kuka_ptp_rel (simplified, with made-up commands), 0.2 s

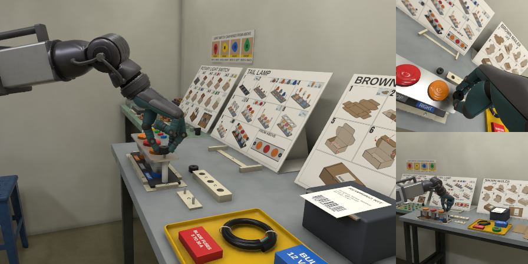R joints 11 101 95 12 -65 -21, 714 -83 96, 1 0 -100, 99 13 1, 17, tips 15 28 122, 24 61 123, 6 61 122, -8 28 65, -17 31 57. Torso joints 510. Base. Camera 727 -732 282, 9 97 -23, 100 -9 3

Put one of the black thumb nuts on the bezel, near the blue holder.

PTP_REL {A1 -0.03, A2 -0.05, A3 -0.4, A4 -0.02, A5 0.05, A6 0.02}
GRIP(2.4)
